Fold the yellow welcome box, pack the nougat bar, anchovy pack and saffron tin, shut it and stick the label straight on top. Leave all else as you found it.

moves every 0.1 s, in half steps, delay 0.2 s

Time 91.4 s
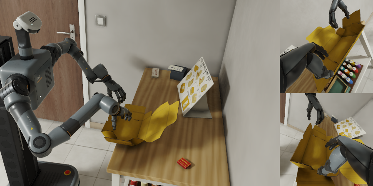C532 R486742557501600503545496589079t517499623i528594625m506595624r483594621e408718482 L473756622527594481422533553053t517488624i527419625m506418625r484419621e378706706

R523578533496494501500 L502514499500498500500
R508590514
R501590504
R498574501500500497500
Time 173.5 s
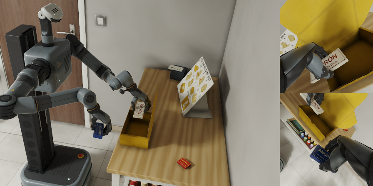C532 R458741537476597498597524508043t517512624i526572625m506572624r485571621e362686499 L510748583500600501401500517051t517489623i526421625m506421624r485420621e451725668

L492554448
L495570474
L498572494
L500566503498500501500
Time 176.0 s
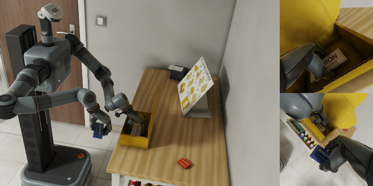C532 R458741537476597498597524508043t517512624i526572625m506572624r485571621e362686499 L507773571500600500402500517061t516493624i527416625m506416624r484415621e448726660

Lm500497500
Lt501500500
hold
hold
Lm500500501
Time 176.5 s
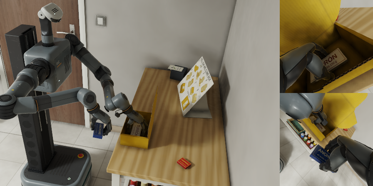C532 R458741537476597498597524508043t517512624i526572625m506572624r485571621e362686499 L507772571500600500402501517069t517496624i527411625m506409625r484411621e448726660

hold
Lm500501500
L500500503501500502500
hold
Lm500501500
Lm500501500
L500498500
L500478500m500501500
Ri500491498m500495499r500497499 L498452501
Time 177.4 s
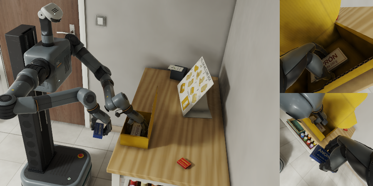C532 R458741537476597498597524508043t517512624i526572625m506572624r485571621e362686499 L507772571500600500402500517069t517496624i527411625m506410625r484411621e448726660

L498434501
L500426503
L498420501
L498420504e518472501
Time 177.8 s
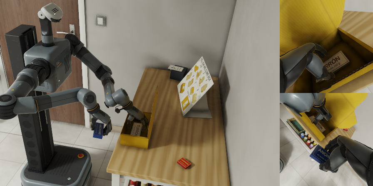C532 R458741537476597498597524509043t517512624i526572625m506572624r485571621e362686499 L507762571500600500402500517069t517496624i527411625m506411625r484411621e450723660

L494436528501504502500e529470533
R501498502 L487458564502506503500e526486569
R519500521500502497500 L481478592502508506500e511510588
R541502542501506494500 L479490603502510506500e496522595
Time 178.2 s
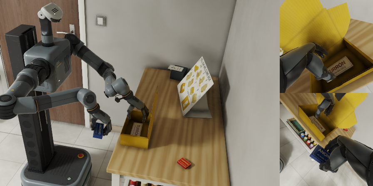C532 R458741536476597498597524509043t517513624i526572625m506572625r485571621e362686499 L506747575500600500402500519069t517496624i527411625m506411625r484411621e455718667

R559504555499508493500 L479498603503510508500e487522594
R571506564500510490500 L478502604503510508500e482520593
R573506570500510490500 L478500604503510508500e476516593
R571504571500510490500 L478498604503510508500e472510591
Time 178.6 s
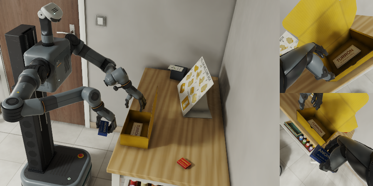C532 R467742545480598499598520504043t517513624i526572625m506572625r485571621e377696500 L502744597496600502403495526069t517496624i527411625m506411625r484411621e453723688

R571504571499510488500 L476498605503510508500e468506589
R571504571499510488500 L476500605503510508500e462502588
R573504570500510487500 L478500604503510508500e455496589
R572506568500510487500 L476500603503510508500
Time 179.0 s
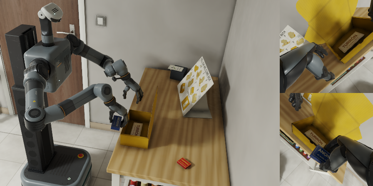C532 R484743560487599499599513496043t517513624i526572625m506572625r485571621e397709507 L496744619492600504406491533069t517496624i527411625m506411625r484411621e446725708

R572506568501512489500 L476500603503510508500
R570506567500512490500 L476500603503508508500e438492574
R561522559500510490500 L476498605503508508500e432494566
R550542547500506490500 L478498604503510508500
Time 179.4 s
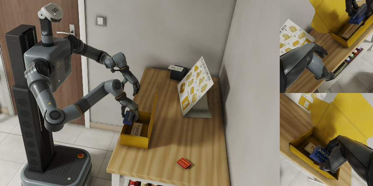C532 R500744575495600500599505487043t517513624i526572625m506572625r485571621e414715520 L492743642487599506409486539069t517496624i527411625m506411625r484411621e434723726

R528556526501504494500 L477498600505510506500
R511566507 L475498601505510506500
R500562497 L475498601503510508500
R498548497 L477498600503510508500
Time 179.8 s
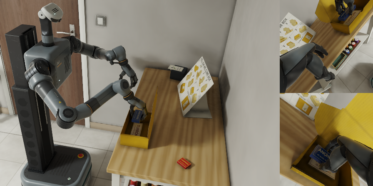C532 R509754584499600500599501483043t517513624i526572625m506572625r485571621e418720527 L487743664484598509413481545069t517496624i527411625m506411625r484411621e417719739

R499538498 L481500586502508506500
R498532501 L486500567502506506500
R499520498 L492500539
hold
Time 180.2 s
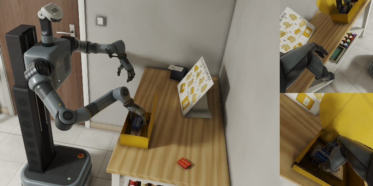C532 R509764583499600500599501483043t517513624i526572625m506572625r485571621e416723528 L482742684480597512417477551069t517496624i527411625m506411625r484411621e404716746

hold
hold
hold
hold
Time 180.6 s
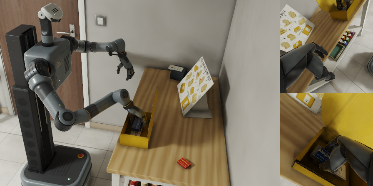C532 R509766583500600500598501483043t517513624i526572625m506572625r485571621e416724528 L481742688479597513418476551069t517496624i527411625m506411625r484411621e403716746

Rt500511499i500494499m500496499r500499500
Rt500502500i500499500m500499500r500499500
Rt500499500i500501500m500501500r500501500
Rt500499500i500502500m500502500r500502500
Rt500499500i500502500m500503500r500503500
Rt500498500i500503500m500503500r500503500
Rt500494500i501509500m500510500r499510500
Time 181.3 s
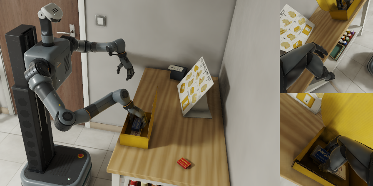C532 R509766583500600500598500483048t517510624i526574625m506574625r485574621e416724528 L481742688479597513418476551069t517496624i527411625m506411625r484411621e403716746

Ri501510500m500510500r499511500
Rt500498500
Rt500502500
Rt500503500
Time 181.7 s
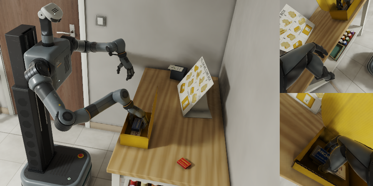C532 R509766583500600500598500483062t517505624i527584625m506584625r484584621e416724528 L481742688479597513418476551069t517496624i527411625m506411625r484411621e403716746

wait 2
R500472500t500501500
R500444500
R502428499e515472490
R496428495e513470487
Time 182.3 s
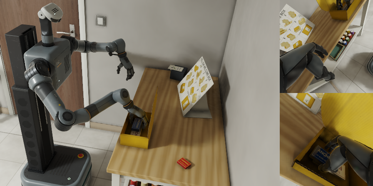C532 R509762583500600500599500483060t517508624i527585625m506585625r484585621e417722528 L481742688479597513418476551069t517496624i527411625m506411625r484411621e403716746

R480434480500498503500e496472475
R459450461499494506500
R441468442501490507500
R430488433501490512500
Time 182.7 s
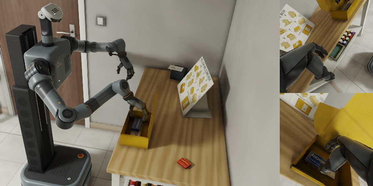C532 R506747581499600500599501484060t517508624i527585625m506585625r484585621e415716522 L481742688479597513418476551069t517496624i527411625m506411625r484411621e403716746

R426494428500490513500
R426494428500488513500
R424494430501488512500
R424496430501490512500
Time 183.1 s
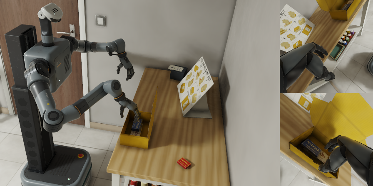C532 R491744566492600500599508492060t517508624i527585625m506585625r484585621e399711510 L481742687479597513418476551069t517496624i527411625m506411625r484411621e403716746

R426496428499490511500e411438458
R425494427499490511500e410426466
R425494427501490512500e405418476
R427494430501490512500e410404486
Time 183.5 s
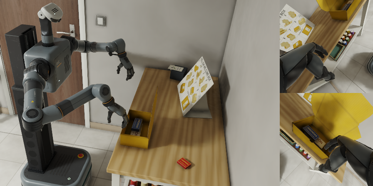C532 R474742551484599499599516500060t517508624i527585625m506585625r484585621e379699501 L481742687479597513418476551069t517496624i527411625m506411625r484411621e403716746

R439494441500492510500e429410497 Le500500500
R457496458501494507500e450432504
R477498477499496506500e474466503
Re496490501
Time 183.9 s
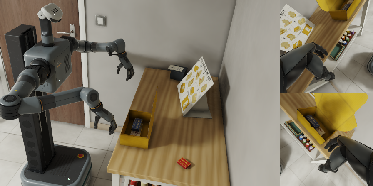C532 R459741538477597498597523508060t517508624i527585625m506585625r484585621e363681499 L481742688479597513418476551069t517496624i527411625m506411625r484411621e403716746

hold
R500500500500500500500
hold
hold
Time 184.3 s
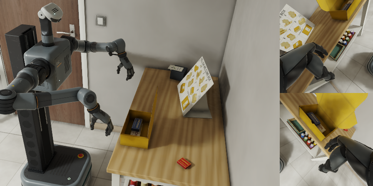C532 R458741537476597498597525509060t517508624i527585625m506585625r484585621e363679500 L481742688479597513418476551069t517496624i527411625m506411625r484411621e403716746

hold
B499500494
B496500485
B493500472
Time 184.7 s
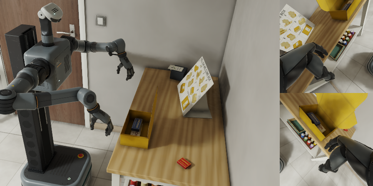C532 R457741537476597498597524509060t517508624i527585625m506585625r484585621e362680500 L481742687479597513418476551069t517496624i527411625m506411625r484411621e403716746

R496500498 L498498497 B491500462
B489501452
R499500498 B487501444
R499500498 B485501437
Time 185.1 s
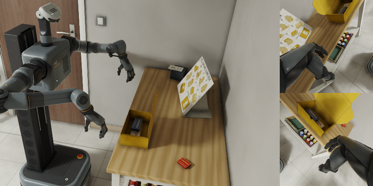C532 R446741530476597500597524500060t517508624i527585625m506585625r484585621e344680501 L483742677480597514422476558069t517496624i527411625m506411625r484411621e412716741

L500498500 B483501432
B482501426
B481501423
L499500498 B480501420
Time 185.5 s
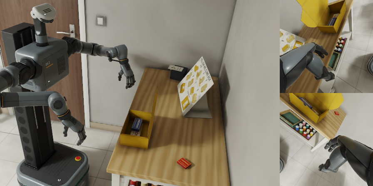C532 R414741515476597506595524479060t517508624i527585625m506585625r484585621e312680509 L483742651484597518437476574069t517496624i527411625m506411625r484411621e427716731

R498500501 B480502420
B481502421
B482501425
L501500502500502500500 B483501431
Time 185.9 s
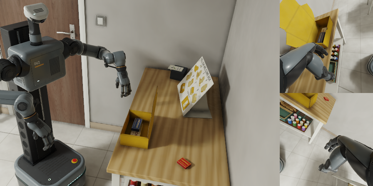C532 R381741509478597510588524459060t517508624i527585625m506585625r484585621e276680528 L477742627488597521454476586069t517496624i527411625m506411625r484411621e441716715

B484501436
B486501442
B488501451
R502500499 B490501460
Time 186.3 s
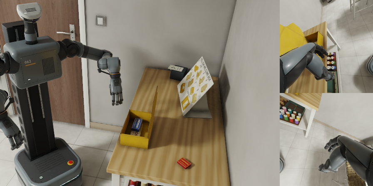C532 R349741510481597515578524442060t517508624i527585625m506585625r484585621e251680548 L468742606493597523474476593069t517496624i527411625m506411625r484411621e450716699

B493501471
R503498500 B496501482
R504500499 L502502503500498500500
B503500504
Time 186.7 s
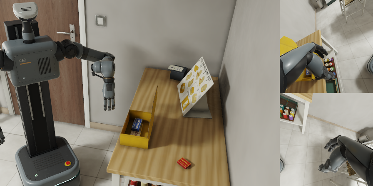C532 R331741513483597517571524433060t517508624i527585625m506585625r484585621e241680560 L460742594496597524485476596069t517496624i527411625m506411625r484411621e453716691

B510501515
B518501527
B526501537
R506502498 L504502499 B533502546
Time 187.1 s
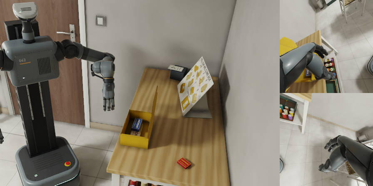C532 R337741511482597516573524436060t517508624i527585625m506585625r484585621e247680552 L463742597495597524481476595069t517496624i527411625m506411625r484411621e452716694

B539502555
B544503562
R503500500 L503502500 B548503567
L503502500 B551504572
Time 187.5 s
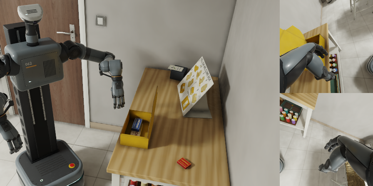C532 R372741498479597513583524450060t517508624i527585625m506585625r484585621e274680525 L480742605491597523464476590069t517496624i527411625m506411625r484411621e452716699

B553504575
B554504577
B553504575
L500500503 B551504573
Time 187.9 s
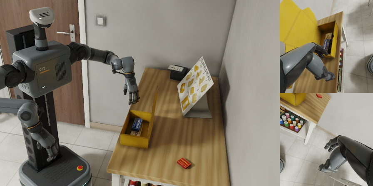C532 R420741492477597508592524470060t517508624i527585625m506585625r484585621e317680495 L500742621486597520445475579069t517496624i527411625m506411625r484411621e451716705

B549503569
B545503563
B539502556
B532502548
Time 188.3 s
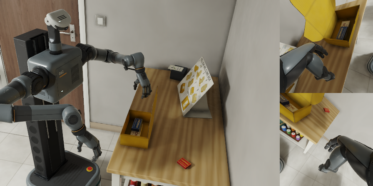C532 R464741496476597503596525490060t517508624i527585625m506585625r484585621e363680477 L515742639482597517429475566069t517496624i527411625m506411625r484411621e449716711

B526502537
L497496500 B519501526
R496498498 L499498498 B511501513
L498498497
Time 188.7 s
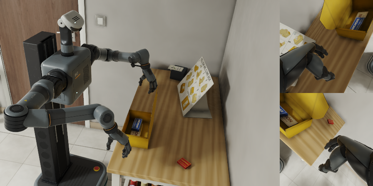C532 R488741502475597499597525502060t517508624i527585625m506585625r484585621e391680471 L522742651480597514421476557069t517496624i527411625m506411625r484411621e447716714

hold
hold
R498500501
L503502500
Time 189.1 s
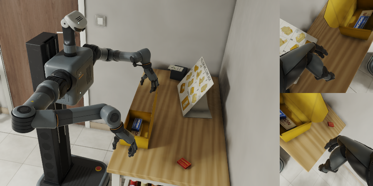C532 R489741502476597500597524502060t517508624i527585625m506585625r484585621e392679471 L522742651480597514421476557069t517496624i527411625m506411625r484411621e448716714

hold
hold
hold
hold
